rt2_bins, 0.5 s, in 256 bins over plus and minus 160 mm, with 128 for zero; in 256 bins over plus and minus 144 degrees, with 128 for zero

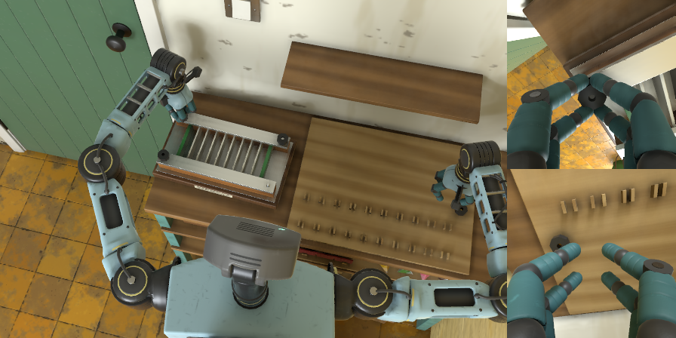R 384 -486 92, 2 0 -100, 33 94 1, 21, tips 19 -19 131, 19 19 131, -19 19 131, -19 -19 131. L 605 231 88, 0 1 -100, -67 -74 0, 0, tips 20 6 130, 19 -11 131, -19 -5 128, -19 10 131. Base. Camera -185 -47 1409, 43 5 -90, 5 -100 -3

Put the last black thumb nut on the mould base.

0 121 103 98 128 129 134 207 128 128 128 128 128 128 128 128 128 128 128 128 128 128 128 128 128 128 249 128 128 128 128 128 128 128 128 128 128 128 128 128 128 128
